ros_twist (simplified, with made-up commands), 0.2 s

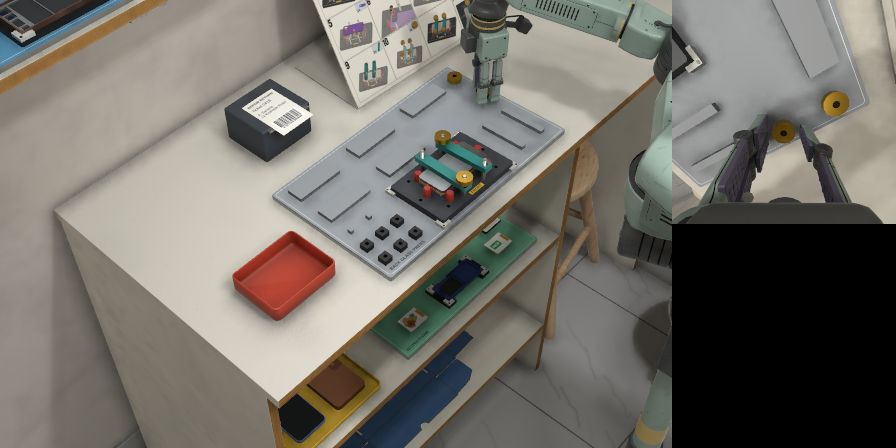R 725 -227 885, 0 0 -100, 86 -51 0, 41. Base. Camera -127 984 2080, 50 -46 -73, -72 -69 -5

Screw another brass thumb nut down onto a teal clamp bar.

twist: {linear: {x: 0.001, y: 0.001, z: -0.007}, angular: {x: 0.00, y: 0.00, z: 0.00}}
gripper: {position: 0.041}
cmd_vel: {linear: {x: 0.000, y: 0.000}, angular: {z: 0.00}}
